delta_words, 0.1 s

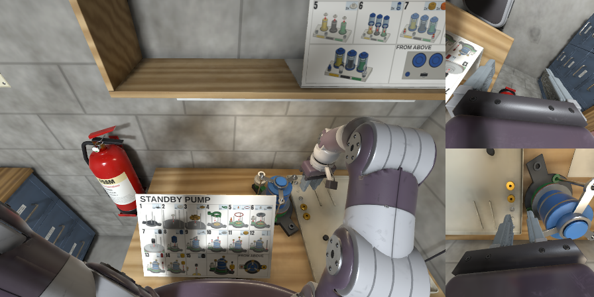R 314 597 424, -1 100 1, -98 0 -18, 30. L -383 591 119, 1 100 0, -96 1 -28, 94. Base. Camera 769, 0 69 72, 100 0 0

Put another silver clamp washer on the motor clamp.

R right 17 down 30 away 17 cw 8 L away 1 B500500500
